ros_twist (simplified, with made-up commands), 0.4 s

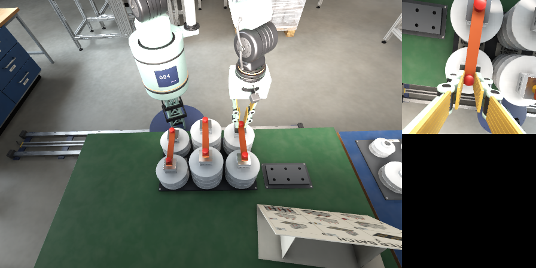R 643 205 211, 0 0 -100, -34 -94 0, 20. Base. Camera 1078 -78 852, -56 14 -82, 32 94 -6

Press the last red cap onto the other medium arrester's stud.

twist: {linear: {x: 0.000, y: 0.000, z: 0.000}, angular: {x: 0.00, y: 0.00, z: 0.00}}
gripper: {position: 0.040}
cmd_vel: {linear: {x: 0.000, y: 0.000}, angular: {z: 0.000}}
